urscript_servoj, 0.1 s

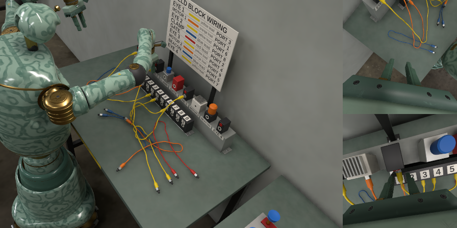R joints 103 4 -92 57 116 -100 84, 632 -20 985, 20 0 -98, 0 -100 0, 32. L joints 110 77 -73 118 150 -115 21, 412 311 1115, 16 -30 -94, -89 -45 -1, 32. Torso joints 287. Base. Camera -125 -1019 1937, 49 51 -71, 79 -60 12
servoj([1.8025, 0.0646, -1.6088, 0.9892, 2.0189, -1.7510, 1.4724]) # right
rq_move(181) # right
servoj([1.9218, 1.3463, -1.2701, 2.0679, 2.6151, -1.9993, 0.3684]) # left
rq_move(182) # left
set_torso([0.287])
set_base([0.000, 0.000, 0.0000])

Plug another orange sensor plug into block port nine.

servoj([1.8412, 0.1894, -1.6104, 1.2797, 2.0464, -1.7687, 1.5742]) # right
servoj([1.9225, 1.3460, -1.2700, 2.0693, 2.6153, -1.9995, 0.3703]) # left
